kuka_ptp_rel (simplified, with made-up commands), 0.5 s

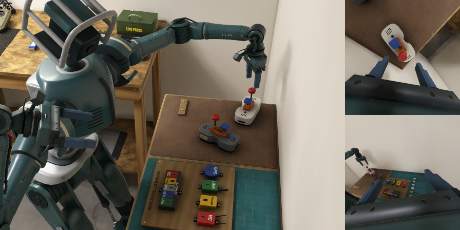R joints 25 69 59 139 -64 90 20, 261 -279 461, 79 54 -29, 58 -81 8, 110. L joints 93 68 -87 64 -93 94 -147, 488 554 166, 4 2 -100, -61 79 -1, 70. Torso joints 412. Base. Camera 774 -985 1162, -30 73 -61, 92 39 1

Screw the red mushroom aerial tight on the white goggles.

L: PTP_REL {A1 2.12, A2 10.25, A3 2.77, A4 21.84, A5 -8.13, A6 -4.39, A7 35.15}
